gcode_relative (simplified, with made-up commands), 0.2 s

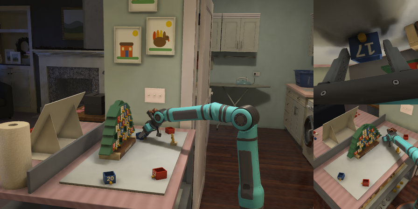R 784 -269 43, 65 -27 -71, 38 92 0, 59. Base. Camera 71 1576 638, 31 -93 -19, -95 -32 2

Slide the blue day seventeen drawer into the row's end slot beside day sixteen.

G91 G1 X-0.1 Y0.3 Z-0.3 A0.0 B0.0 C0.0 S44.1
